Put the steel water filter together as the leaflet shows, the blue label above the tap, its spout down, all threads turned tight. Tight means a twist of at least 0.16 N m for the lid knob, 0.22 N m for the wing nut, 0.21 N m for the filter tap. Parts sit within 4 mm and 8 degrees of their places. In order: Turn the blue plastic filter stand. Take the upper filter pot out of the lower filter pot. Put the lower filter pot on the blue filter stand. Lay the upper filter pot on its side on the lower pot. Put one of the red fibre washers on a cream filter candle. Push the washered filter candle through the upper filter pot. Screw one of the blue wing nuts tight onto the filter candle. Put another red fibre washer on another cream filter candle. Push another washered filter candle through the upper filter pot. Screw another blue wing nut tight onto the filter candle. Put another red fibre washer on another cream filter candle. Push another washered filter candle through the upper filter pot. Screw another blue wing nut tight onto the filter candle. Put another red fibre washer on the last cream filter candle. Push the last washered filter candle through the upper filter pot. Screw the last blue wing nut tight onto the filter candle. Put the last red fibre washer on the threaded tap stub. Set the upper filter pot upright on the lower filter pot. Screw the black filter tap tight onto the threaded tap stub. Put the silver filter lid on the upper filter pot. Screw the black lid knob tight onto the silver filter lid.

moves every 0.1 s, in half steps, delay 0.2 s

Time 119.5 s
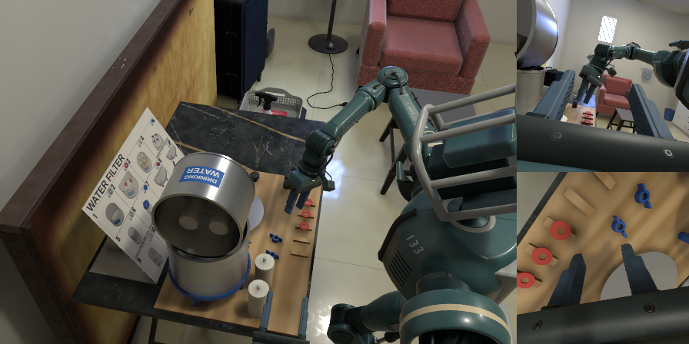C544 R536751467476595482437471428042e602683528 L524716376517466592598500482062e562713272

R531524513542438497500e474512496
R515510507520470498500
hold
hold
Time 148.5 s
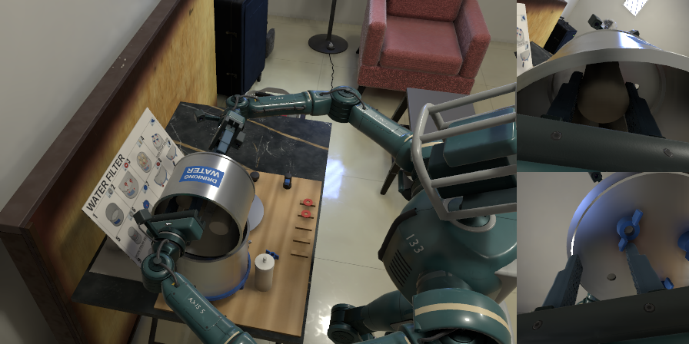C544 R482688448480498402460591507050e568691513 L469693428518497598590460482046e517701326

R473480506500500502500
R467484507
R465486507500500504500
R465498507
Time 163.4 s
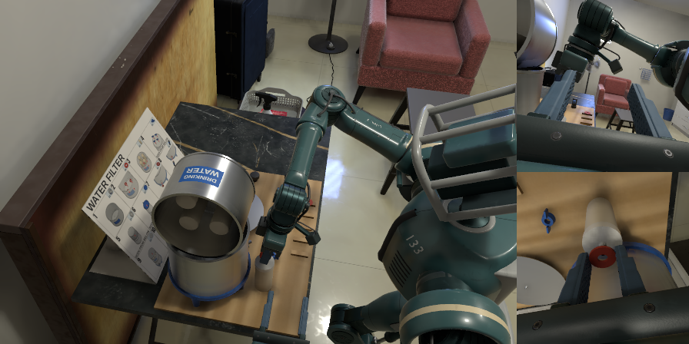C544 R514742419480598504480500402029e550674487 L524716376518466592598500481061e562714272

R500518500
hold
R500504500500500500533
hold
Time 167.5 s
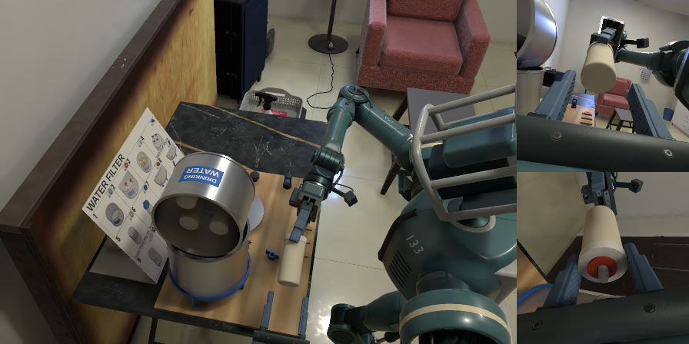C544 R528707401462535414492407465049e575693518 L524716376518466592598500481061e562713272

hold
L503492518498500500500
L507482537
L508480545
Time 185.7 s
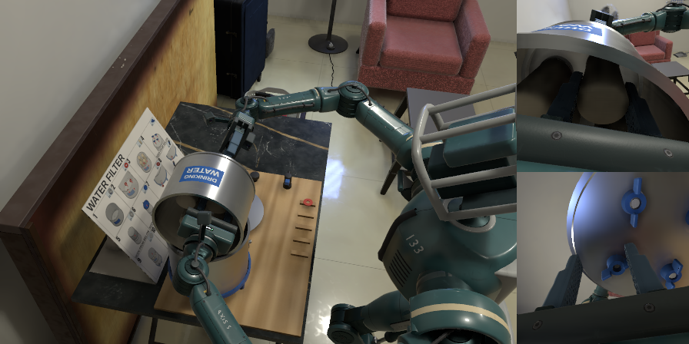C544 R488689447479497402464593505050e573689517 L486693424521501598592533480046e521707313

R537514491500500502500
R537510491502500502500e531496516
R537500491
R531488492500500502500
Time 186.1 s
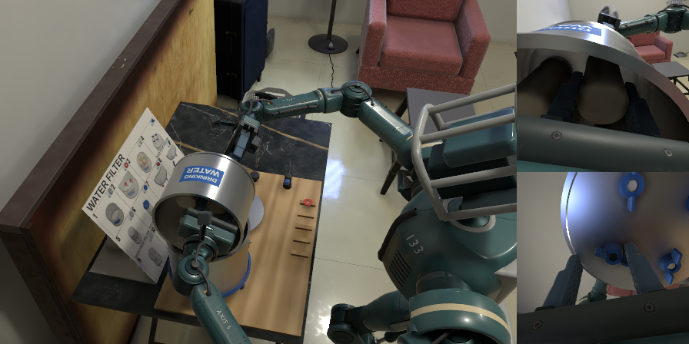C544 R493691446479497402463593505050e577691520 L486693424521501598592533480046e521707313

R525476494500500504500
R518468497
R508464499502498502500 L498502500
R496464502
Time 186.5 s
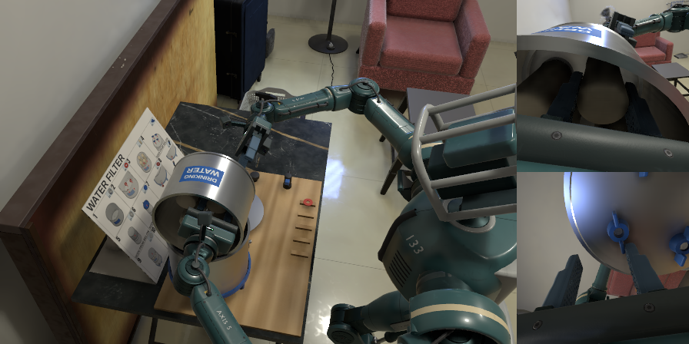C544 R499689445479497402461592506051e582689522 L486693424521500598593533481046e521707313

R482470505500500502500
R473480506500500504500
R467484507
R465488507
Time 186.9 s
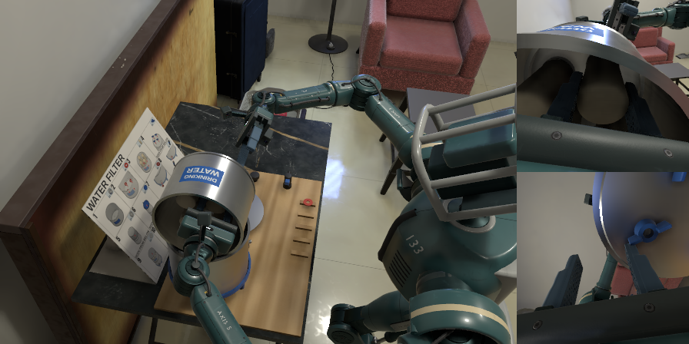C544 R499682445479498402460591506050e581687522 L486693424519500598593533482046e521707313

R465498507500502502500
R469512506
R475524506500502504500
R482532503502500504500
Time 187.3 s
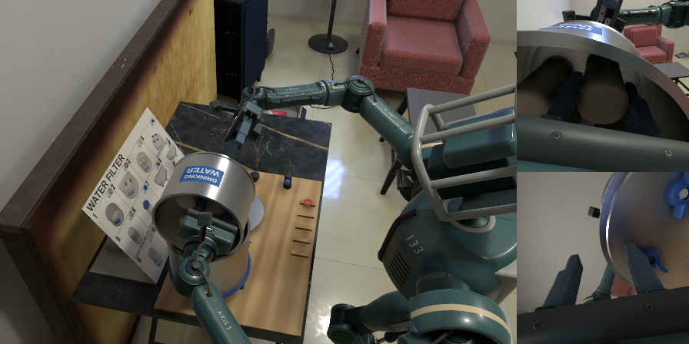C544 R492680446480497402458591506050e576686519 L486693424520501598593533481046e521707313

R494536502
R504536498502500502500e506510504
R516532495e513506509
R527524492500502502500
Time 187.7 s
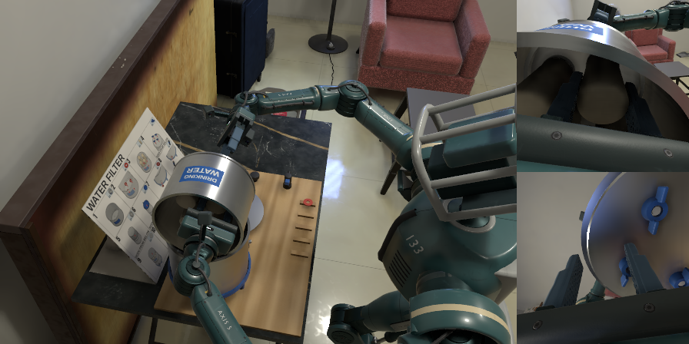C544 R488686447480497402456590507049e573689517 L486693424519501598593533481046e521707313

R533518491500500502500
R535514491502500502500
R535504491
R535490493500498502500
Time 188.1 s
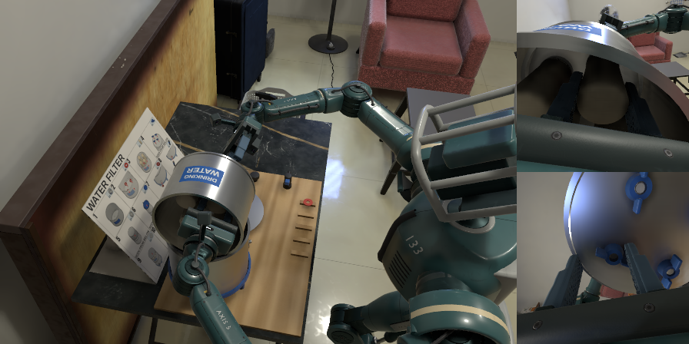C544 R493691446479497402455589507050e577691520 L486693424521501598592533480046e521707313

R529476494500498502500
R520470496502500502500
R510464497502500504500
R500464500
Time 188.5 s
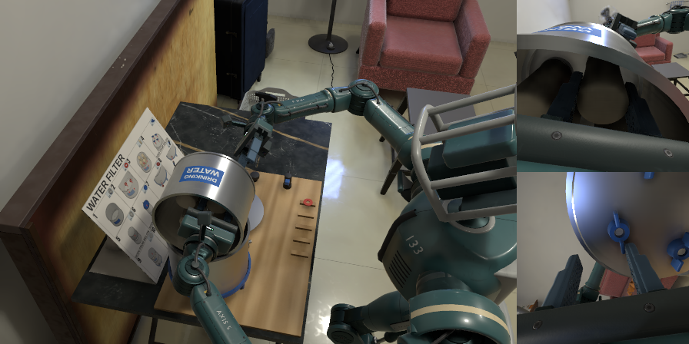C544 R499690444479497402454588508051e582690522 L486693424521500598592533480046e521707313

R486468505
R473478508500500502500
R467480507500500504500
R467484507
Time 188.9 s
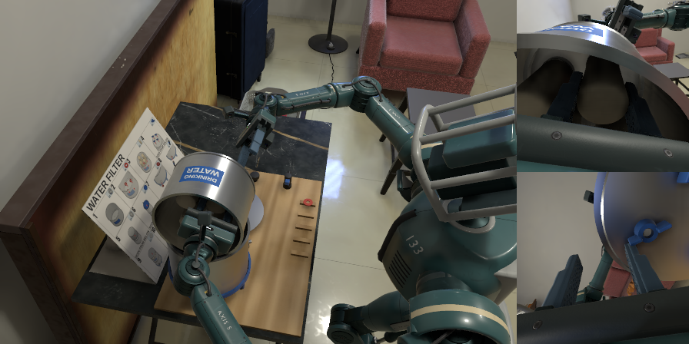C544 R500683444479498402452587508050e582688522 L486693425519500598593533482046e521707313

R467494507e477492486
R469508506500500502500
R471522506502500504500
R478532502
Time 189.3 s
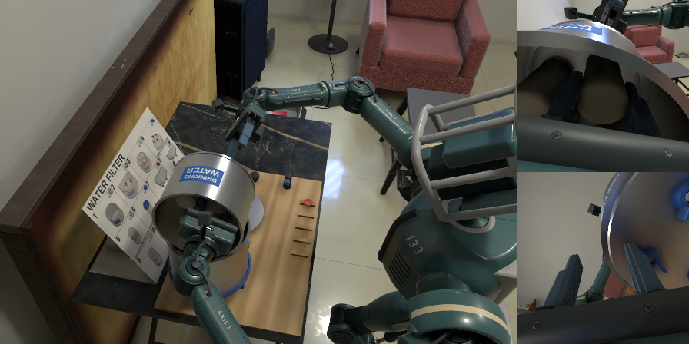C544 R493680446479497402451587508050e577686519 L486693425520501598593533481046e521707313

R490536499500502502500
R502536498500502502500
R514532495502500502500
R521528492503500508497
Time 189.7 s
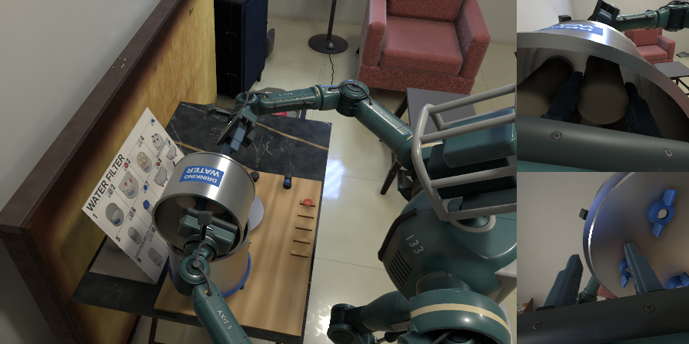C544 R489685446479497402449586508049e573689517 L486693425519501598593533481046e521707313

R515520491509502541500
R505516492518502576496e502520502
R494510494523502594500e494522498
R492506495521502590500e490520497
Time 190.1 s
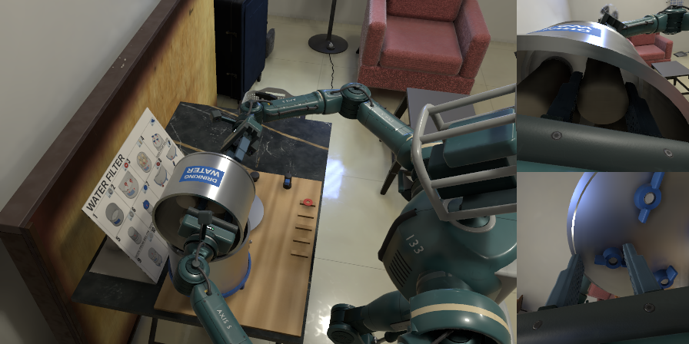C544 R492691445479497402438578511046e576692519 L487693425521501598592533480046e521707313

R494506498514502557500
hold
R500498500500500504500
hold
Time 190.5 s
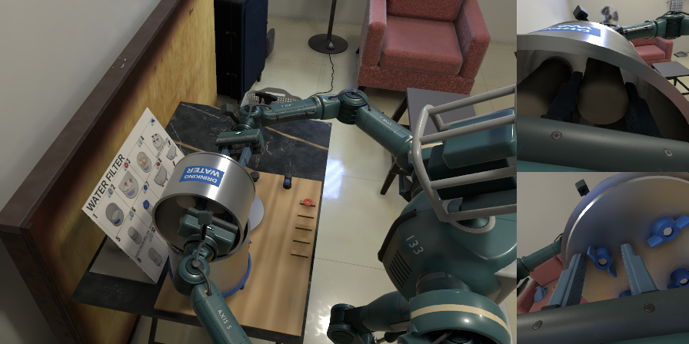C544 R490693444479497402406529519042e574696518 L486693425521501598592533480046e521707313

hold
R502502498
R502506498502498498460
R502504498502498498460
R500500498500500500460
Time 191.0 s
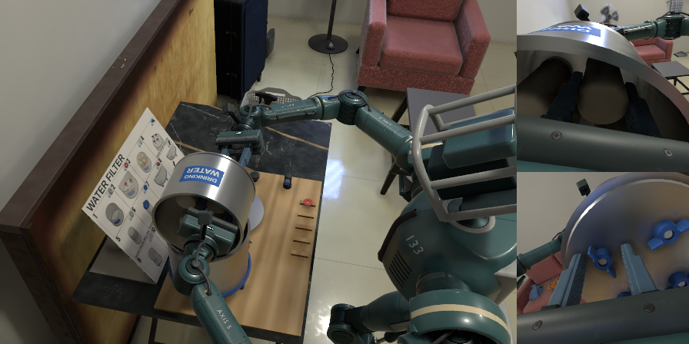C544 R491693444479497402406527519042e574697518 L486693425521501598592533480046e521707313

R500500500500500500467
R500500500500500500500
hold
R500500500498500494500
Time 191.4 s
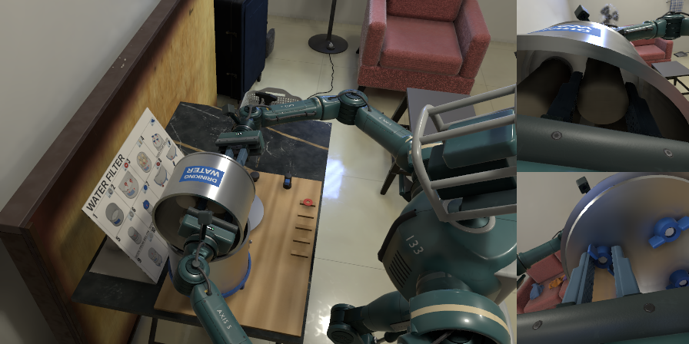C544 R491693444480498402406527519021e574697518 L486693425521501598592533480046e521707313

R500500500493498467500
R500500500485498437500
R500500500482498420500
R500500500481498416500
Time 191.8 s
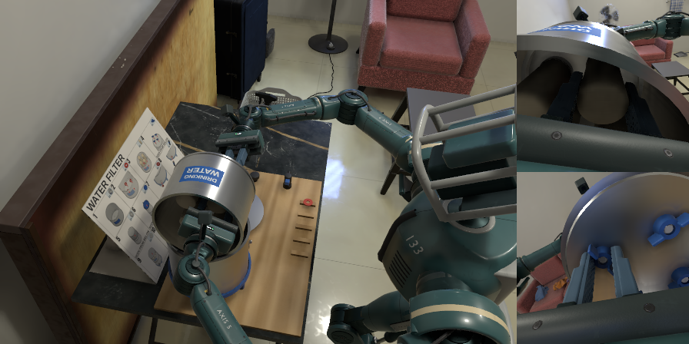C544 R491693444480498402409537518020e574696518 L486693425521501598592533480046e521707313

R500500500482498418500e502478500
R500500500483496416500
R500500500480496418500
R502500500481498416500e500474498
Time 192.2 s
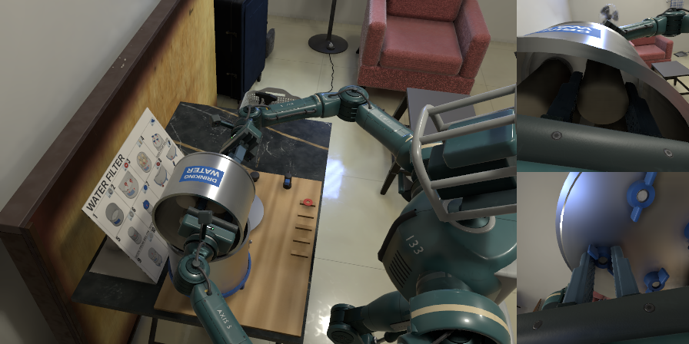C544 R491693444479497402445583509020e574693518 L487693425521501598592533480046e521707313

R502500500483498416500
R500500498483496416500
R500500498481496416500
R500500498482498420500
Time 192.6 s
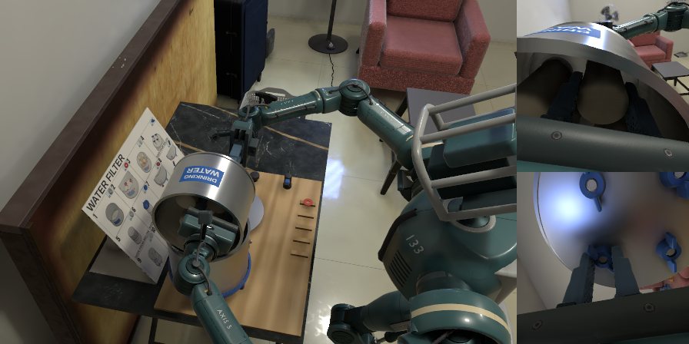C544 R491694444479497402502600497021e574688518 L487693425521501598592533480046e521707313

R500500498488498447500
hold
hold
R500500498498500494500
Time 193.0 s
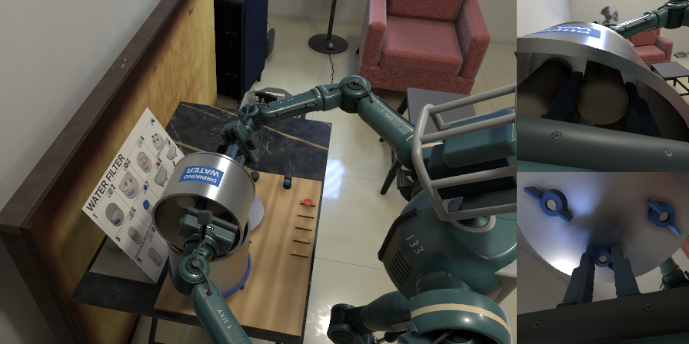C544 R491693444479497402549586487021e574685517 L486693425521501598593532480046e521707313

hold
hold
R500500498498500496521 L498502500500500502510
L498502500500498502506
hold
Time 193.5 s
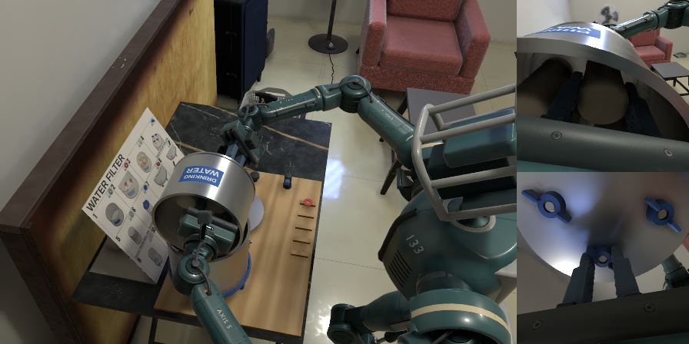C544 R491693444479497402551585487022e574685517 L486693425521501598593532480046e521707313

L500502500502500500500
R502500506 L498500496
R508502531502500502500 L494500473
R516508557507500509500e525496514 L490498447
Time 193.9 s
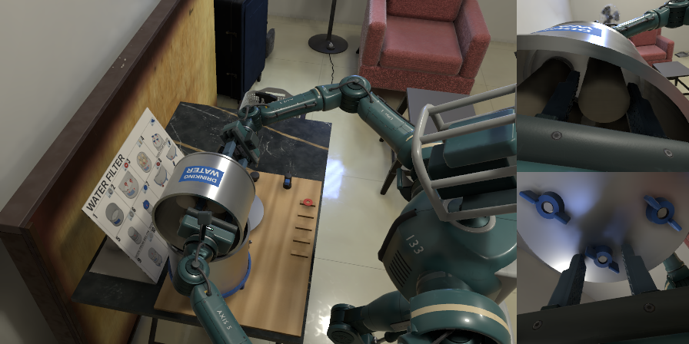C544 R491693444479497402552584486042e574685517 L486693424520501598592533481052e521707313

R527524560524502532500e538496521 L484498422
R536540549540502557500e546496524 L479498408498500498497
R541548537550498572500 L477494412495500484500
R542552529556494577500 L480488428493500465500
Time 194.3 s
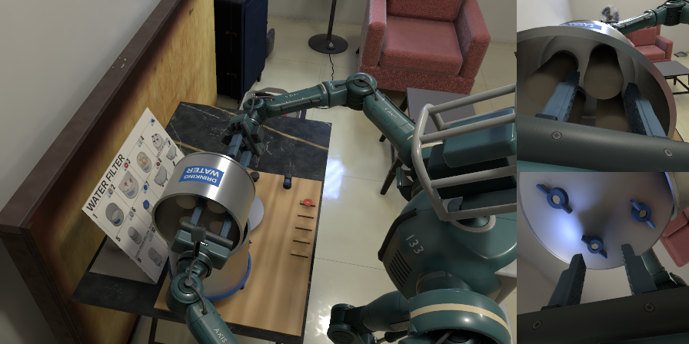C544 R495697454478505402538593496042e579685520 L484693412520501598593533481052e524707307

R542552529556488577500 L483482463486500445500e505470484
R542552529558482575500 L487480491483500430494e494464502
R542552529558476573500 L489478507482500424500e489466511
R542552529559472569500 L489480509482500422497e491468511
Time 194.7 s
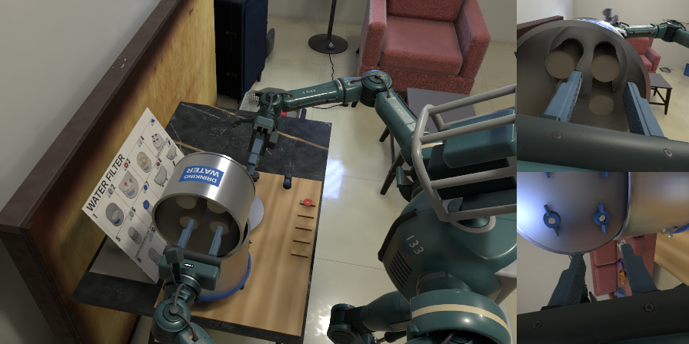C544 R504708461475529408482592534042e590685525 L480690399520501598598502480045e527704300

R542552529561468567500 L489478507482500422500
R542552531561464565500 L489478507482500424497
R544552532561458561500 L489478507480498422500
R544552532560452555500 L489478509480498422496
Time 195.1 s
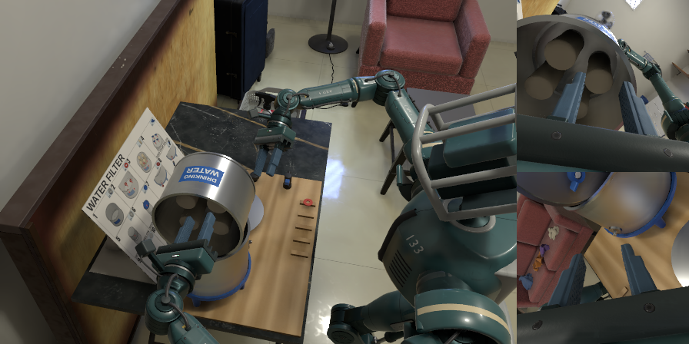C544 R513719468471553420433549556042e600686528 L477685401521502598583447483037e526697302

R544550532560448551500 L489478507482498424500
R541550533560444547500 L489480507482498424497
R543550534561440543500 L487478507482498422500
R545550534561436539500 L489480507484498428500e497470514
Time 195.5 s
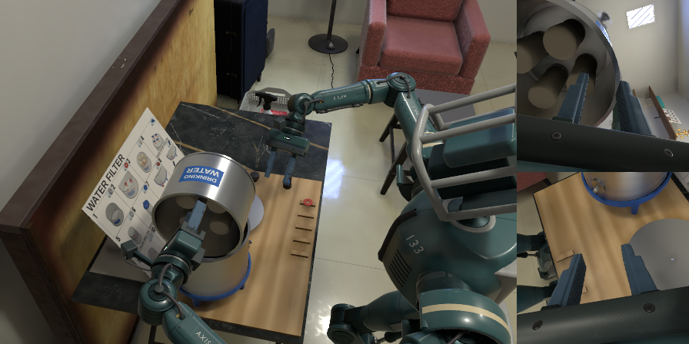C544 R522730474471572437407493536042e609689530 L475680402520503598541409494030e524691305

R543548534560432533500 L494488506490498455500e499476508
R543548534560430527500
R543548534558428523500 L500500500498500498500
R545548534557426519500
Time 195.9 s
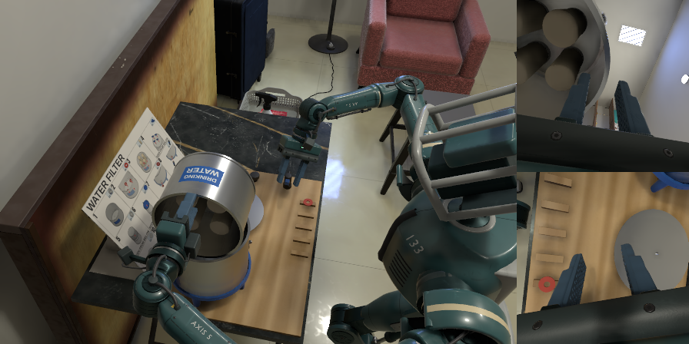C544 R531740482473587459410462479042e616691530 L473677404520503598501400503030e524685308

R545546534557424513500 L500500500
R545546534556424506503
R543544536554422502500
R541540533550426498500
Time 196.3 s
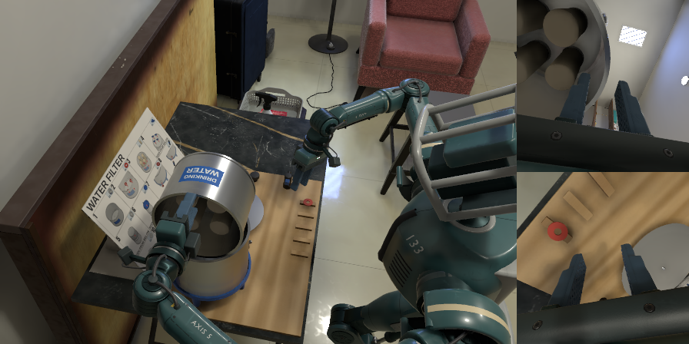C544 R541750489477596484443473422043e621694530 L473677404520503598501400503030e524685308

R526526520532454497500
R509510507
R500500502502498498500
hold
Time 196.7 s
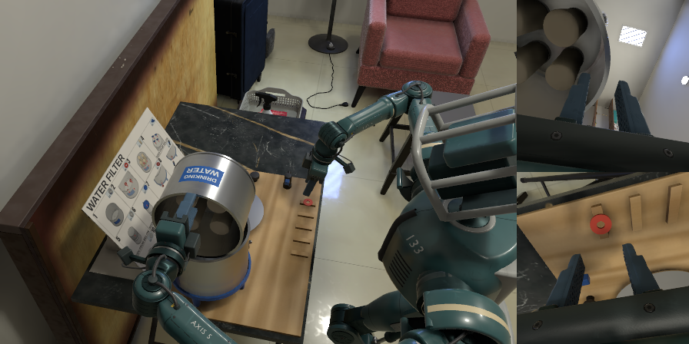C544 R548757495479598503481499402045e624695530 L473677404520503598501400503030e524685308

hold
R506528494 L505500518
R511556491500500502500 L509498539
R511558493 L514500553
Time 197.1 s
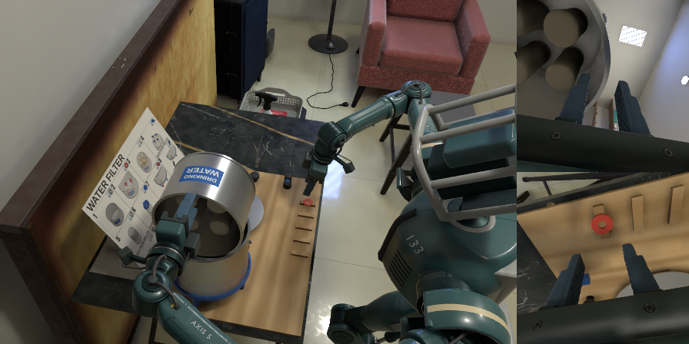C544 R548757495480598504481500402045e623695530 L473677404520503598501400503030e524685308

R504544496 L512502553
R500534498 L512502553
R500530500 L512502553
R500516500 L514502555
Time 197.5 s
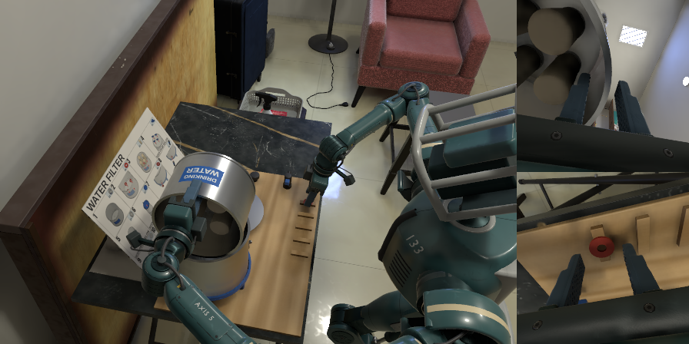C544 R549768493479598504482500402045e623696530 L476677415520504598501400503030e522685312

R500506500 L512502551
L508502531
hold
hold
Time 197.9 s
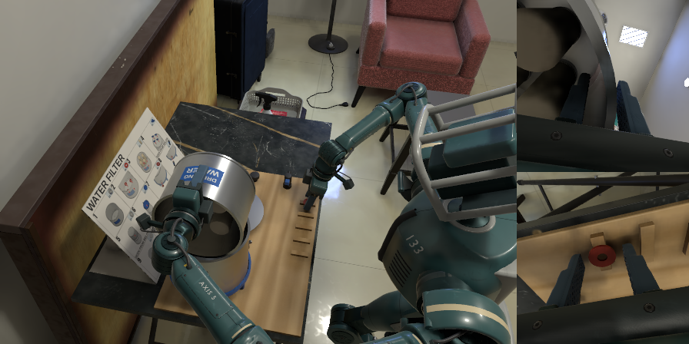C544 R549772493479598504481500402045e622697530 L478677426521504598501400503030e520685318

R500498500500500500460 L498498500500500500470
R500500500500500500460
R500500500500500500460 L500500500
R500500500500500500467
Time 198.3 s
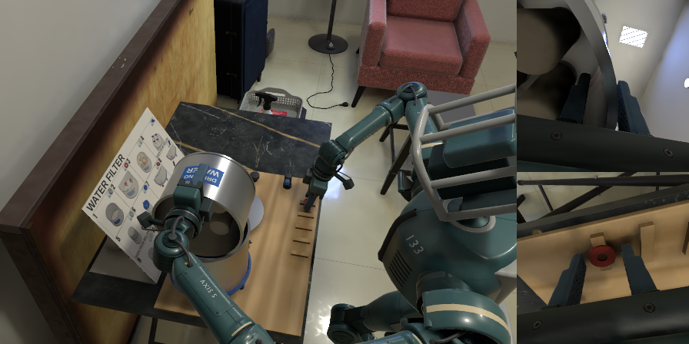C544 R549771493479598504482500402037e622697530 L478677426520503598501400503025e519685319

hold
hold
hold
hold
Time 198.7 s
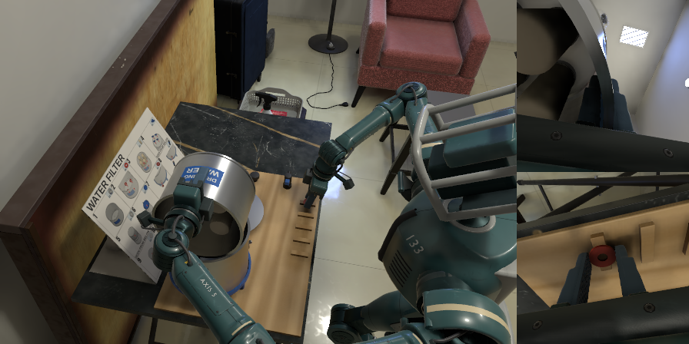C544 R549771493479598504482500402029e622697530 L478677426520504598502400504007e519684319

R500496500 L500500500
R500488500e500486500 L500490500e500484498
R500474500e498472500 L500476500e500470498
R500462500e498458500 L502456498e500458498
R502452498e498452500 L504436496e502450498
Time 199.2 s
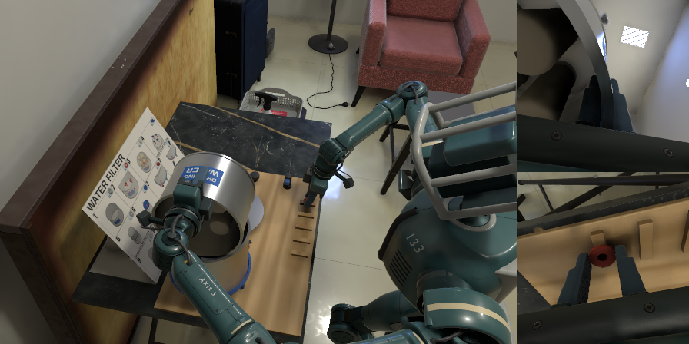C544 R549769493479598504481500402029e622696530 L478677426520505598502400504007e519683319

R502442498e502450500 L502422498e502446500
R500442500e504452500 L500428500e500450502
R500450500e500454500 L502438500506500498500e500454500
R502454500e500454500 L502448500e500458500
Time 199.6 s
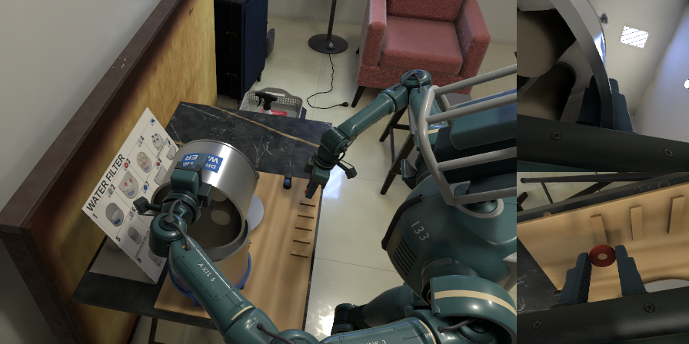C544 R549759493479598504482500402029e622686530 L478665426520505598501400505007e520673319

R502456500e500456500 L502450500e500460500
R502458500e500458500 L502450498e500460500
R502464500e498460500 L504456498e500464498
R500464500e498462500 L502456498e500466500
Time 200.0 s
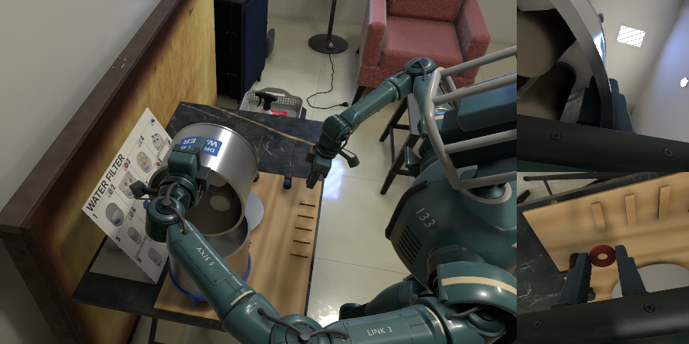C544 R549749493479598504481500402029e622677530 L478655426520504598501400504007e520663319

R500466500e498466500 L500460500e498472500
R502462498e500464500 L502458500e498468500
R504460498e500460500 L502454500e498464500
R500462500e498458500 L502456498506500498500e500464498
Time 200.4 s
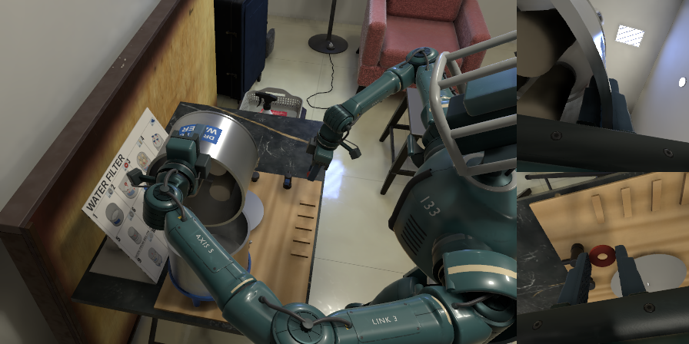C544 R549741493479598504482500402029e622669530 L478647426520504598501400504007e520655319

R500474500e496462500 L502466498e498470498
R500488500 Le498488498
L502490500
L502494500
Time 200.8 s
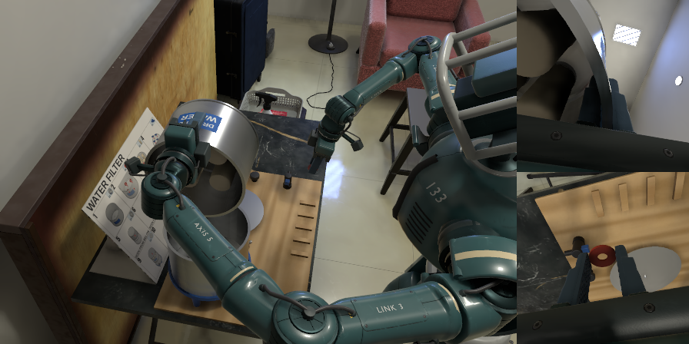C544 R549734493479598504481500402029e622660530 L478641426520503598500400503007e520647319

hold
hold
L517502507492508503500
L533514515479518508500
R502498500 L541518519473522510500
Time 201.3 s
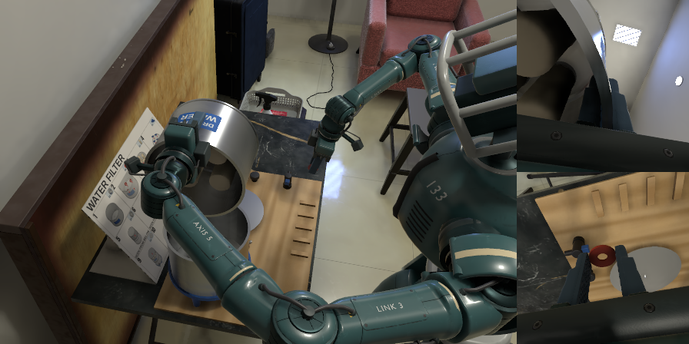C544 R549734493479598504481500402029e621659530 L478641426520503598500400503007e519646319

L537518519475520512500
L535520517475520512500
L535522515475520512500
L535522515475520514500
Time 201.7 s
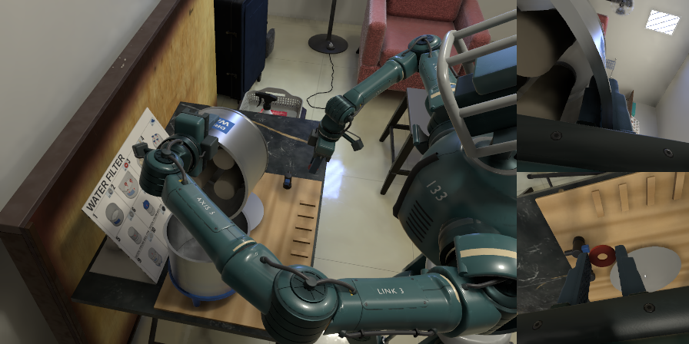C544 R549734493479598504481500402029e621659530 L485645430533525591509403523007e519640326

L533526513475520516500
L533528511475520516500
L531530509475520516500
L529530508474520518500
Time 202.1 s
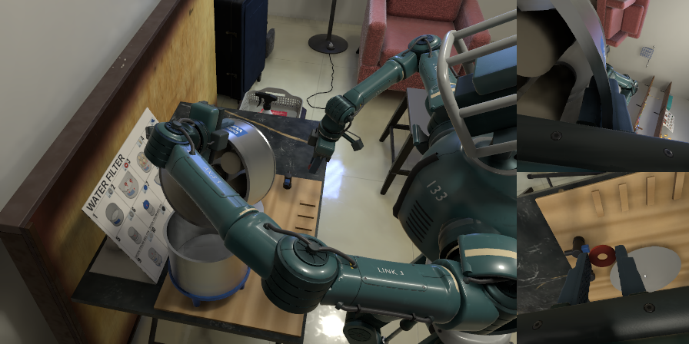C544 R549734493479598504481500402029e621659530 L492651433542546578523411539007e519634335

L530532506474520520500
L526532504476520522500
L522536502476520522500
L518538501474520526500
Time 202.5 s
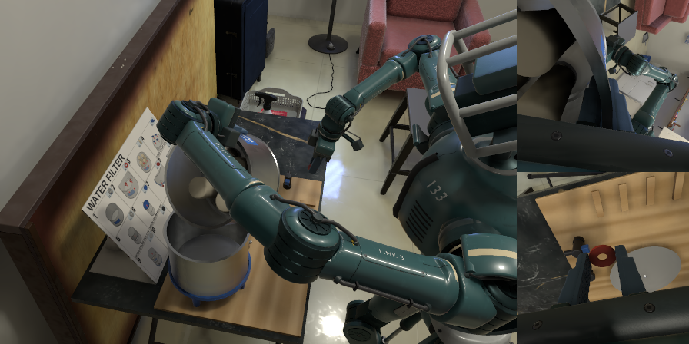C544 R549734493479598504481500402029e621659530 L498659435546564561541424550007e521630344

L516538499474520526500
L514538497476520526500
L510542495478520526500
L506542494480520528500
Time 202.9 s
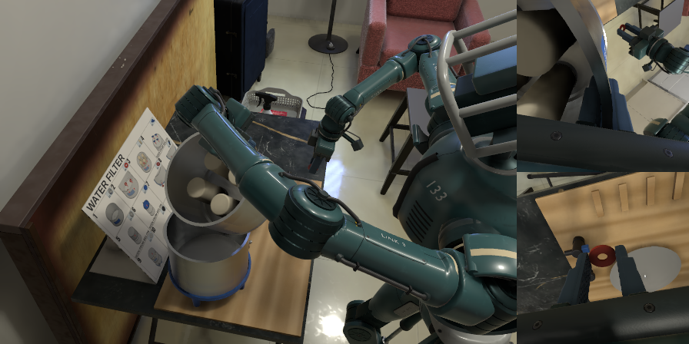C544 R549734493479598504481500402029e621659530 L502668436542581542560441554007e523628352

L502542494480520530500
L501542492479520532500
L497544490481520533500e516480527
L493544489483520533500e516480525
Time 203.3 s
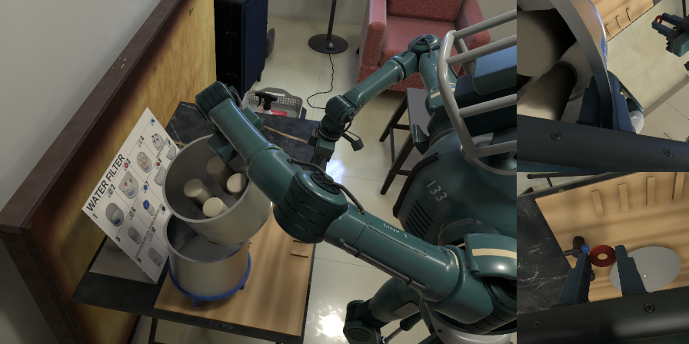C544 R549734493479598504482500402029e621659530 L504679435532592524576460551007e524626357

L491544487483520535500
L489544487483520535500
L491540489483520533500
L494522494488512523500
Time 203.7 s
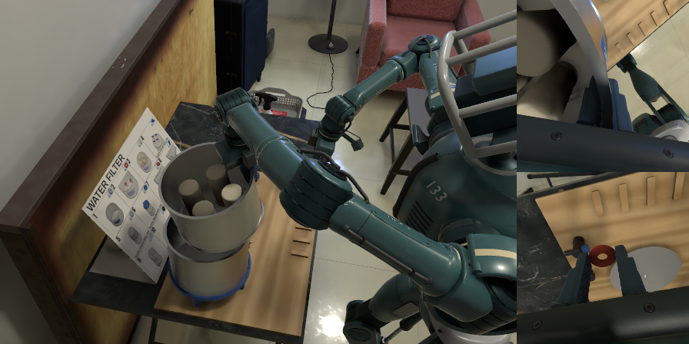C544 R549734493479598504481500402029e622659530 L503690434514598510589483541007e526624361

hold
hold
L498490500497500510500
L498490500495500512500
